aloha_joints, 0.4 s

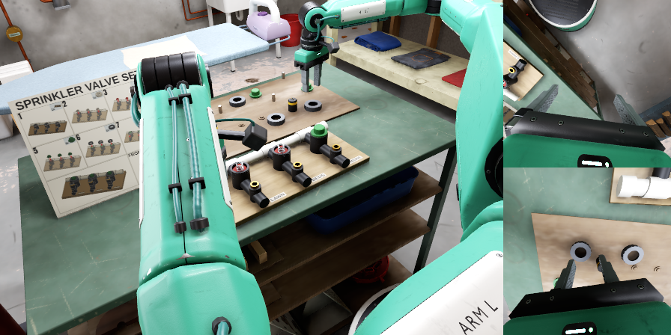R joints 94 75 -97 105 -90 86 -125, 527 -461 101, 1 1 -100, 42 91 1, 46. L joints 103 59 -86 115 103 -101 58, 500 285 240, 0 0 -100, 0 100 0, 110. Torso joints 514. Base. Camera 255 620 629, 34 -72 -61, -93 -37 -8
[1.800, 1.029, -1.501, 2.013, 1.794, -1.758, 1.010, 1.00, 1.645, 1.308, -1.694, 1.837, -1.564, 1.505, -2.183, 0.42, 0.514, 0.000, 0.000, 0.000]

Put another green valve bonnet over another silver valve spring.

[1.800, 1.029, -1.501, 2.012, 1.795, -1.759, 1.010, 1.00, 1.647, 1.303, -1.750, 1.542, -1.548, 1.446, -2.475, 0.44, 0.514, 0.000, 0.000, 0.000]
